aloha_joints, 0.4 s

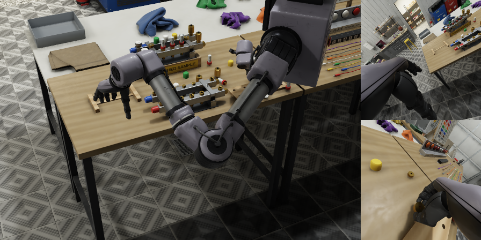R joints -14 30 85 -4 -87 117, 262 -578 46, 0 0 -100, -39 -92 0, 22, tips 14 27 124, 22 64 125, 5 64 125, -11 40 60, -27 38 55. L joints 23 63 119 80 -86 -3, 480 400 458, 0 0 -100, -82 57 0, 96, tips 15 12 123, 26 -105 124, 5 -106 125, -16 -106 122, -40 -102 103. Torso joints 704. Base. Camera -135 1454 1335, 29 -74 -61, -93 -36 -1
[0.401, 1.094, 2.074, 1.399, -1.504, -0.059, 1.00, 0.015, 0.012, 0.123, 0.026, -0.105, 0.124, 0.005, -0.106, 0.125, -0.016, -0.106, 0.122, -0.040, -0.102, 0.103, -0.250, 0.525, 1.487, -0.066, -1.516, 2.039, 0.23, 0.014, 0.027, 0.124, 0.022, 0.064, 0.125, 0.005, 0.064, 0.125, -0.011, 0.040, 0.060, -0.027, 0.038, 0.055, 0.704, 0.000, 0.000, 0.000]

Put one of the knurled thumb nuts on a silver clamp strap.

[0.402, 1.093, 2.074, 1.398, -1.505, -0.059, 1.00, 0.015, 0.012, 0.123, 0.026, -0.105, 0.124, 0.005, -0.106, 0.125, -0.016, -0.106, 0.122, -0.040, -0.102, 0.103, -0.357, 0.501, 1.675, -0.178, -1.338, 1.701, 0.08, 0.017, 0.047, 0.118, 0.021, 0.053, 0.122, 0.005, 0.054, 0.121, -0.011, 0.042, 0.057, -0.027, 0.039, 0.052, 0.704, 0.000, 0.000, 0.000]
